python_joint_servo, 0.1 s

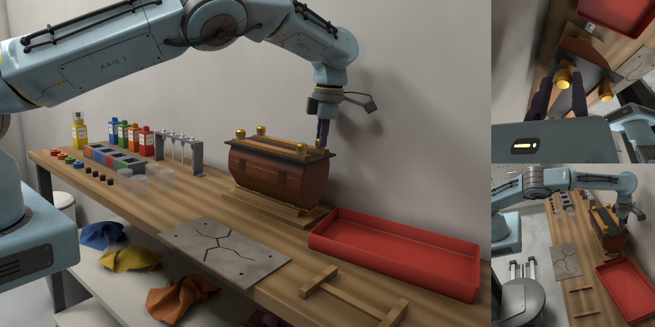R joints 44 62 50 57 -71 93 -160, 667 -273 187, 0 1 -100, -77 -64 0, 33. Torso joints 541. Base. Camera -27 -654 350, 72 63 -28, 67 -74 5
arm.servo_j([0.768, 1.078, 0.881, 1.001, -1.245, 1.616, -2.786])
arm.gripper.move(0.033)
torso.move(0.541)
base.move(0.000, 0.000, 0.000)

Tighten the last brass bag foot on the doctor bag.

arm.servo_j([0.765, 1.077, 0.879, 1.001, -1.242, 1.615, -2.767])
arm.gripper.move(0.000)
